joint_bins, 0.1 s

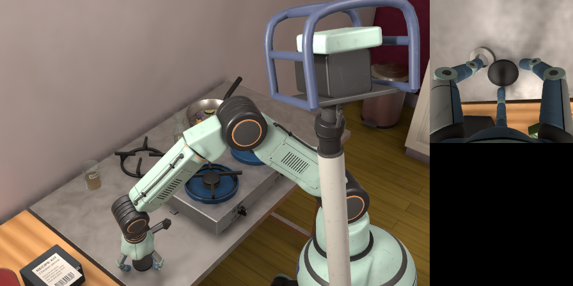R joints -39 31 93 -27 53 -63, 423 286 20, 12 -21 -97, -47 85 -24, 72, tips 0 -44 147, 38 22 146, -38 22 146. Torso joints 163. Base. Camera -163 1000 1137, 35 -71 -62, -90 -43 -1

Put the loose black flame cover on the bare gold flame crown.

128 128 128 128 128 128 92 128 133 128 124 126 128 132 126 128 128 128 128 128
